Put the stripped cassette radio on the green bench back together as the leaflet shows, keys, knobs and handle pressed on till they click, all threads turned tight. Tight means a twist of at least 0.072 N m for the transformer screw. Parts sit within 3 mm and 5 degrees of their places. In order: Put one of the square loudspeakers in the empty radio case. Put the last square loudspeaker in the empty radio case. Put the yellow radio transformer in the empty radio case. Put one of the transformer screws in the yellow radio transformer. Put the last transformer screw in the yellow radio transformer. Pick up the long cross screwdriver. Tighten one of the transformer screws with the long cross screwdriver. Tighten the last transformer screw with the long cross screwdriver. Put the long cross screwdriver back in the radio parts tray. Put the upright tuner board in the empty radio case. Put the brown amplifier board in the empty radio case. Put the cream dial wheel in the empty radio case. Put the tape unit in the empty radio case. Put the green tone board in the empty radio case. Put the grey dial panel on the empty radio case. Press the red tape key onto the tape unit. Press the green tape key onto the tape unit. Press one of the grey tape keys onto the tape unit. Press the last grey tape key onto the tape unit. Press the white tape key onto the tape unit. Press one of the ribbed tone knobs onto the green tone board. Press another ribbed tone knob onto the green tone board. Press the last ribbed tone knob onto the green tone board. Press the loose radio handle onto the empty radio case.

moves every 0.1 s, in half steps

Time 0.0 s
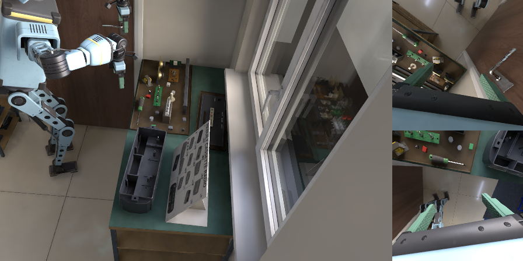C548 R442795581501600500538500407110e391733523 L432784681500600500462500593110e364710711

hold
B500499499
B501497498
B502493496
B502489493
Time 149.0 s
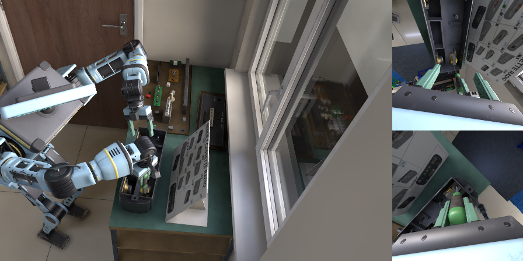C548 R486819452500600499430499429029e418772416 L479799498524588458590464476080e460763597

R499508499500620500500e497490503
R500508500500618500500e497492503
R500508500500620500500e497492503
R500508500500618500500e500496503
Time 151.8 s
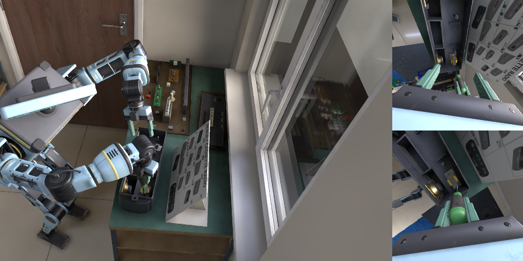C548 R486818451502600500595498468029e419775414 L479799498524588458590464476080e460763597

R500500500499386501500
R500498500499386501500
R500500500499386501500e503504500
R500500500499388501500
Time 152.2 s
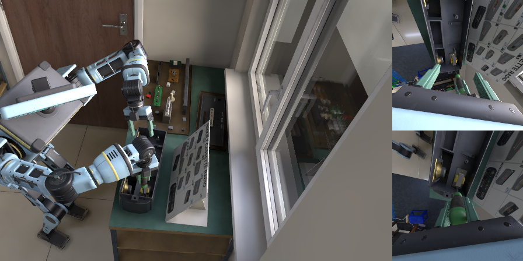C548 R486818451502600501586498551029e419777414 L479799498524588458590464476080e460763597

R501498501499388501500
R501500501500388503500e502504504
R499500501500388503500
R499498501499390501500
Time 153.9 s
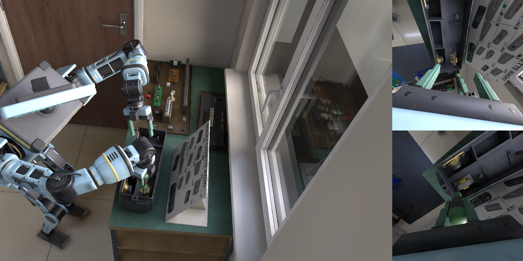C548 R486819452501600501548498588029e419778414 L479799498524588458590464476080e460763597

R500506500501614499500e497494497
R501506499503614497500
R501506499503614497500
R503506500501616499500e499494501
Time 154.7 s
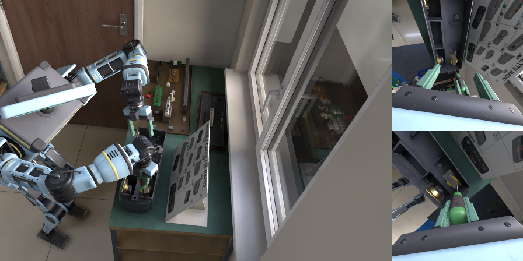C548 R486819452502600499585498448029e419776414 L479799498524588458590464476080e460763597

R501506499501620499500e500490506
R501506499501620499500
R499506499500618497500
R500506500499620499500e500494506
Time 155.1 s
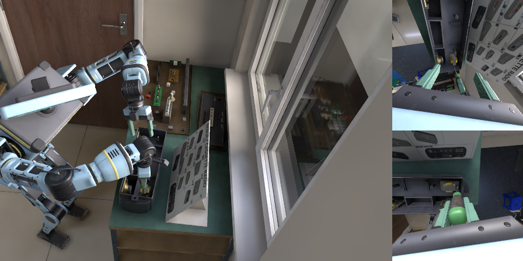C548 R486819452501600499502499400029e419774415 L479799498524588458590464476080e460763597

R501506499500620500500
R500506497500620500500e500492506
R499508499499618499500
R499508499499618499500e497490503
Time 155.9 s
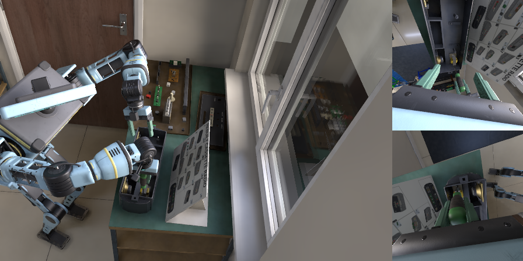C548 R486819452499600501402499518029e418769417 L479799498524588458590464476080e460763597

R499508499499536501500
hold
R499508499500502503500
hold
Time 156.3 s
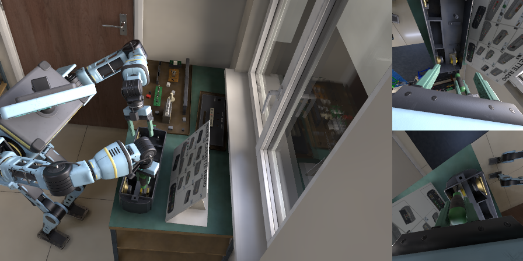C548 R486819452499600501406499533029e417769416 L479799498524588458590464476080e460763597

hold
R500502500
R500494500499498501500
R497492500499466501500
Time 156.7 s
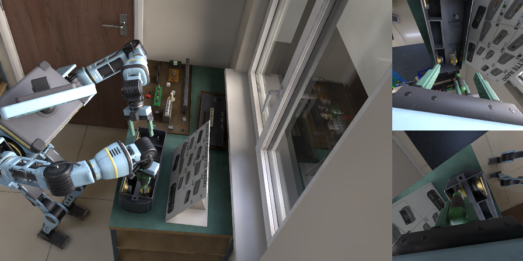C548 R486819452499600501406499533029e418769417 L479799498524588458590464476080e460763597

R497492500499420501500
R500496500500394503500e500508500
R501498499500388503500
R500498500499388501500
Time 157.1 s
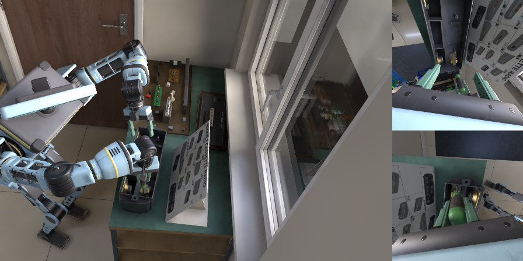C548 R486818451498600500407498464029e418771417 L479799498524588458590464476080e460763597

R500500500500388500500e501506496
R500500500500388503500
R500500500499388501500
R500500500499388501500e501508496
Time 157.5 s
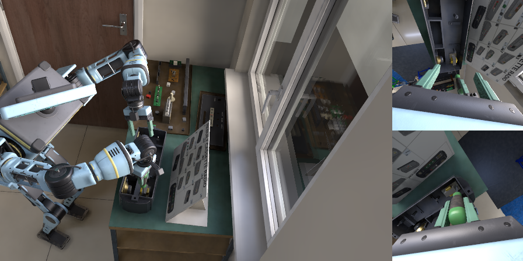C548 R486818451500600498465498406029e419773416 L479799498524588458590464476080e460763597

R501500499499388501500
R501500501500388503500e501506499
R501500501500388503500
R500498500499386501500e497502495
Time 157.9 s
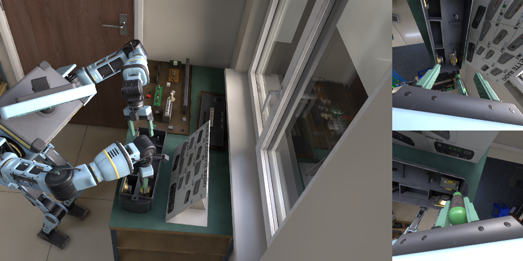C548 R486818451501600499547498412029e419774415 L479799498524588458590464476080e460763597

R500500500499386501500
R500498500499388501500
R500500500499388501500e503508497
R500500500500388503500
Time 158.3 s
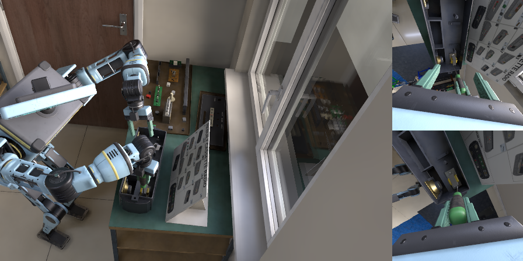C548 R486818451502600499597498477029e419776414 L479799498524588458590464476080e460763597

R501500501500388503500e499504499
R501500501500386500500
R499498501500386500500
R499500501499388501500e500504500
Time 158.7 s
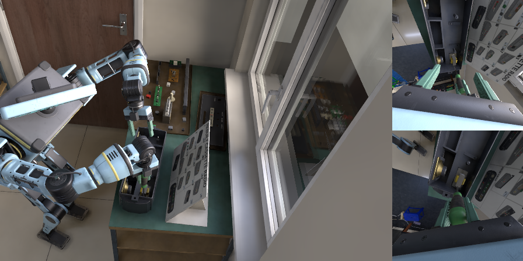C548 R486818452502600501581498558029e419778414 L479799498524588458590464476080e460763597

R500500500499388501500
R500498500499388501500
R500498500499388501500e503504503
R500502500499420501500
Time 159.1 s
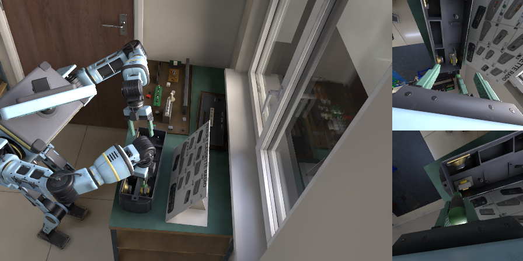C548 R486818452501600502511498599029e420779414 L479799498524588458590464476080e460763597

R500504500500466500500
hold
R500500500
hold
hold
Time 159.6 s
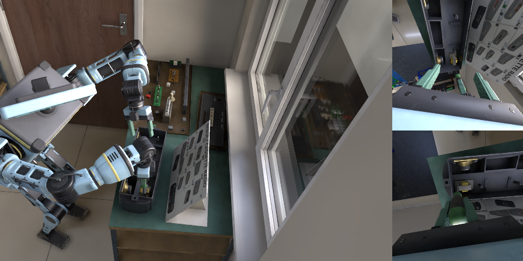C548 R486818452501600502496498600029e420779414 L479799498524588458590464476080e460763597

R500504500
R500508500500504500500
R500508500500522500500
R501508501500548500500
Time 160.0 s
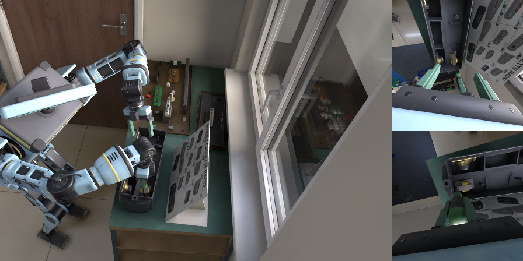C548 R486819451501600501503499600029e420780414 L479799498524588458590464476080e460763597

R501508501501578499500e497496497
R500508500501600499500e498496496
R500506500501610499500e498500496
R500506500501614499500
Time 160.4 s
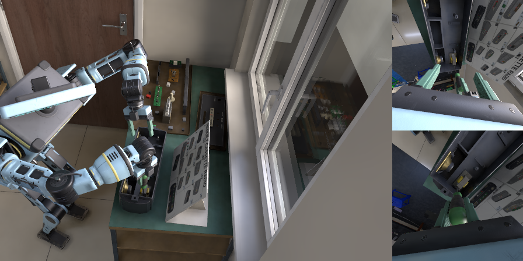C548 R486819452502600501574498568029e419778414 L479799498524588458590464476080e460763597

R500506500501614499500e499498499
R501506499501612499500
R501506499501614499500e497494500
R500506500501616499500
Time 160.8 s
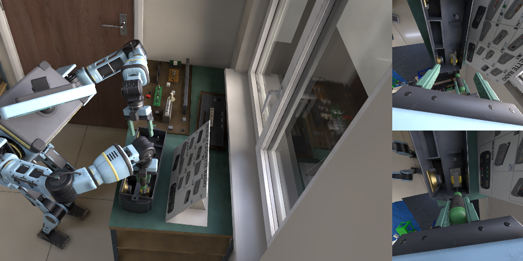C548 R486819451502600500599498489029e419777414 L479799498524588458590464476080e460763597

R500506500501618499500e500492503
R500506500501618499500
R501506499501618499500e502494504
R501506499501620499500
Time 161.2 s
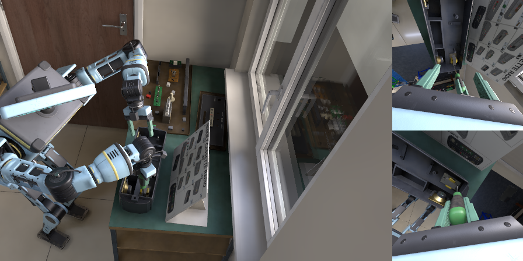C548 R486819451501600499555498416029e419776414 L479799498524588458590464476080e460763597

R500506500501620499500e497490503
R500506500500618497500
R500506500499618499500
R501506499500618500500
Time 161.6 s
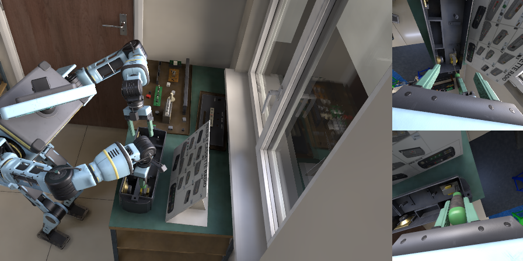C548 R486819452500600499469499405029e419774415 L479799498524588458590464476080e460763597

R501506499501620499500e500494503
R499506499499618499500
R500508500499618499500e497490503
R500506500500618500500e497490503
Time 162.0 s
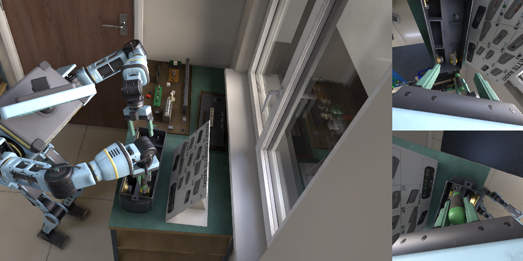C548 R486819452499600500407499464029e418772416 L479799498524588458590464476080e460763597

R500508500500620500500
R499508499500618500500e497492500
R499508499500582500500e497492500
R499508499499536501500
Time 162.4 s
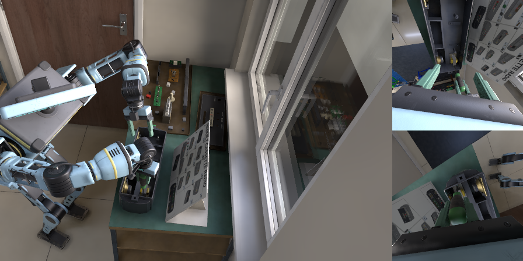C548 R486819452500600501405499533029e418770416 L479799498524588458590464476080e460763597

hold
hold
R499500499
R499492499500492503500
R499490499500452503500
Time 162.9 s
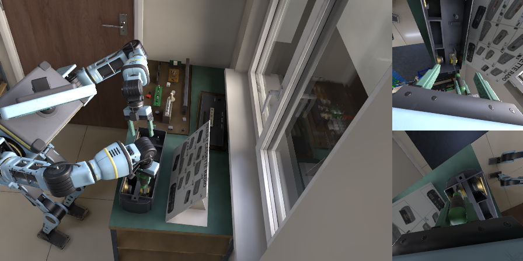C548 R486819452499600501405499532029e418770416 L479799498524588458590464476080e460763597

R500492500499410501500
R500498503499390501500e503506503
R500498500499388501500
R500500500499388501500
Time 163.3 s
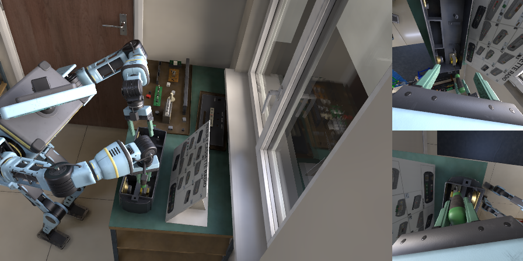C548 R486818452499600499409499459029e418771417 L479799498524588458590464476080e460763597

R500500500500388503500e501508499
R500500500500388503500
R500498500500388500500e500504494
R501500499499388501500
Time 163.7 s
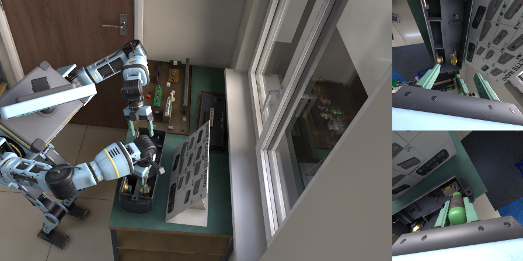C548 R486818452500600499471499404029e419773416 L479799498524588458590464476080e460763597

R501500499499386501500e500504497
R501500501500386503500
R500498500500388503500
R500500500499388501500e500508494
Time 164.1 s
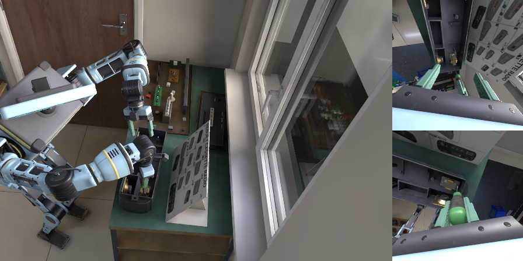C548 R486818451501600499552499415029e419775415 L479799498524588458590464476080e460763597

R500500500499388501500
R499500501499388501500e497502495
R500500500500386503500
R500498500499386501500
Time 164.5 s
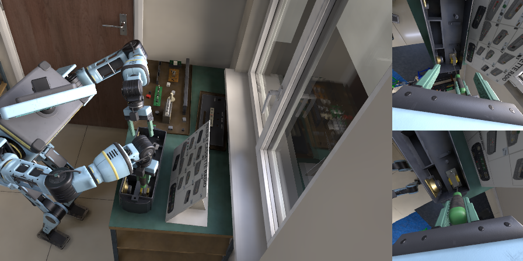C548 R486818451502600500599498483029e419776414 L479799498524588458590464476080e460763597

R501500501500388500500e501510496
R501500501500388500500
R500500500500388503500e501504501
R500500500499388501500
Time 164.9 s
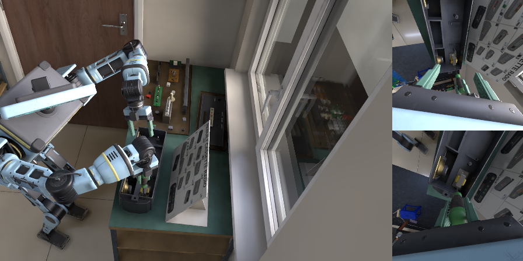C548 R486818452502600501578498563029e419778414 L479799498524588458590464476080e460763597

R500498500499386501500
R499500501499386501500e504504504
R499500501499396501500
R500502500500434500500
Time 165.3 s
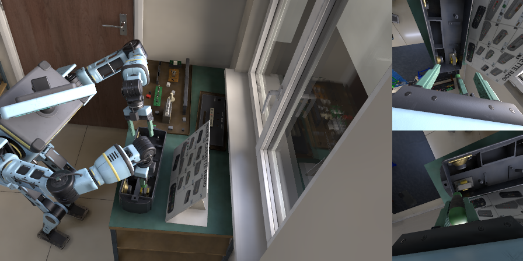C548 R486818452501600501507498600029e420779414 L479799498524588458590464476080e460763597

R500504500
hold
R500500500500500500500
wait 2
R500504500
